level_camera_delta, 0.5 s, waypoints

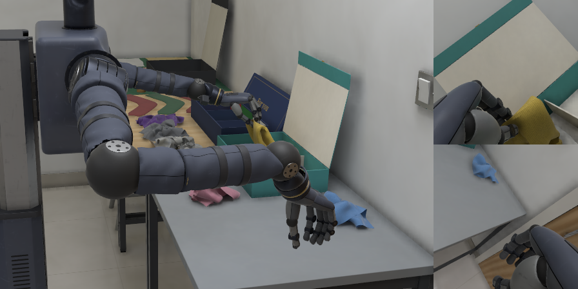R 188 593 1225, 0 100 0, 71 0 71, 26, tips 15 26 124, 21 68 125, 4 67 125, -12 68 122, -28 69 109. L 142 608 2132, 57 82 -2, -82 57 3, 1, tips 18 -36 125, 20 -53 126, 4 -51 126, -13 -47 122, -27 -49 110. Base. Camera 1556, 1 31 95, 100 -2 0

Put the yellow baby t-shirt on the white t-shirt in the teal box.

R500500500500500500501t500500500i500501500m500499500r500500500l500499500 L475523493500500502499t499479492i499514494m501507496r500499500l500500500 B500500500
